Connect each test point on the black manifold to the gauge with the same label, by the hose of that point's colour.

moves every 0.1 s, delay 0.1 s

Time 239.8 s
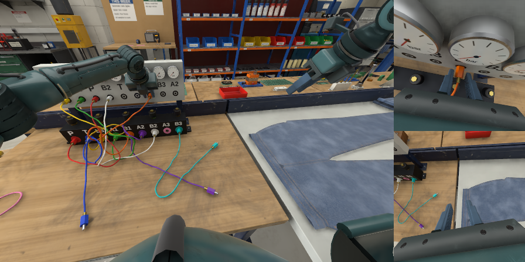C540 R572544348479584550592499540032e625535269 L441569392491581558599500515026e410531294

L505486475501515500500
L505494472501523500500
L505503469501529500500
L505507467501533500500e465511478
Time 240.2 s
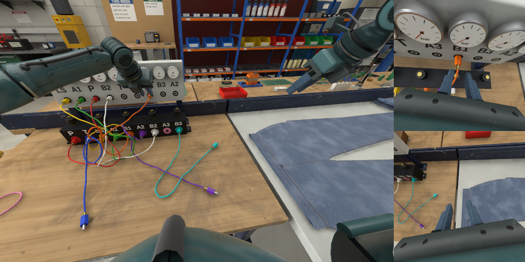C540 R572544348479584550592499540032e625535269 L443565383503580560600500496026e400530289

L505510464501534500500e467513476
L504511462501534499500e471516477
L503514459501535499500e473520476
L502515457501535499500e477518477
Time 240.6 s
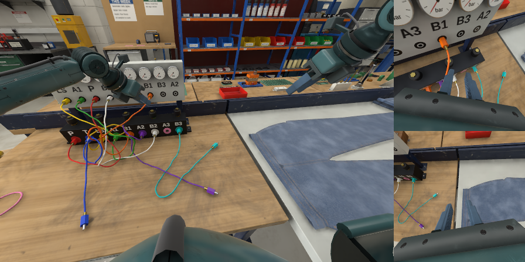C540 R572544348479584550592499540032e625535269 L445569367534579551583500445026e383538276

L500516454500534500500
L498516452500534500500
L496515450500535499500
L494516449500535499500
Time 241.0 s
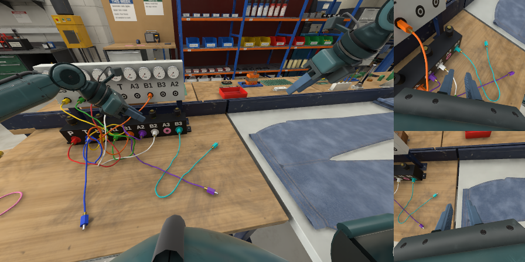C540 R572544348479584550592499540032e625535269 L445574350553578533553500415026e377544269

L490516447500535499500
L488516446500534499500e489508480
L484516445499534499500
L482516445499535500500
